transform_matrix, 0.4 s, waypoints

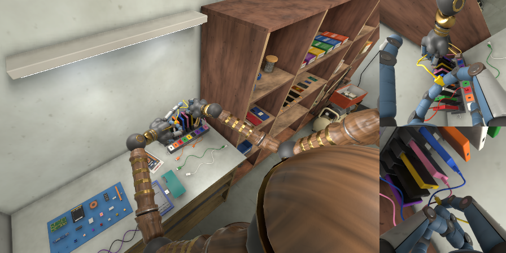R 880 -151 217, 85 -2 -52, 52 3 85, 0, tips 0 33 116, 10 0 176, 1 -8 151, -9 0 176. L 731 51 312, 30 -87 -40, -95 -31 -3, 10, tips 0 15 162, 117 0 177, 0 -15 162, -119 0 176. Base. Camera 138 368 1020, 55 -38 -74, -59 -81 -3
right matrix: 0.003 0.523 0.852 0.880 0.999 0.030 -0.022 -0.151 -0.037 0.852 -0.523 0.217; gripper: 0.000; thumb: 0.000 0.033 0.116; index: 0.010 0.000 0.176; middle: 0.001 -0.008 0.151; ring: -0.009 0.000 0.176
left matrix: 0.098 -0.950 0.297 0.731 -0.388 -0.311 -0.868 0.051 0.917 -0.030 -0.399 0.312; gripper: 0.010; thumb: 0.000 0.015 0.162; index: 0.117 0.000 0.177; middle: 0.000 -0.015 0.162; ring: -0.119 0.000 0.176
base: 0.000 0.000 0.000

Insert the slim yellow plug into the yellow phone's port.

right matrix: 0.002 0.523 0.853 0.896 0.999 0.029 -0.020 -0.155 -0.036 0.852 -0.522 0.208; thumb: 0.000 0.035 0.122; index: -0.008 0.000 0.165; middle: 0.000 -0.020 0.140; ring: 0.011 0.000 0.162
left matrix: 0.111 -0.933 0.341 0.742 -0.292 -0.359 -0.886 0.048 0.950 -0.001 -0.313 0.289; gripper: 0.000; thumb: 0.000 0.002 0.151; middle: 0.000 0.005 0.145; ring: -0.120 0.000 0.176
